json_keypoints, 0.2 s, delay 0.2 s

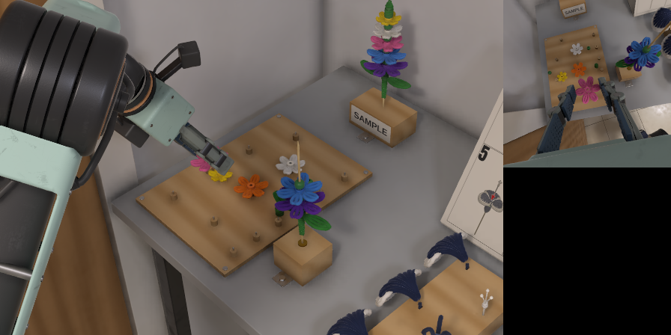R 587 63 169, 50 -18 -85, -33 -94 1, 48. Base. Camera -152 -437 919, 65 38 -66, 46 -89 -6
{"arm": {"points": [527.3, 84.9, 271.1, 598.1, 95.5, 169.0, 575.4, 31.1, 169.4]}, "base": [0.0, 0.0, 0.000]}

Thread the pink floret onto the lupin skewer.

{"arm": {"points": [501.5, 15.7, 330.8, 571.1, 27.4, 228.0, 549.8, -36.9, 228.6]}}
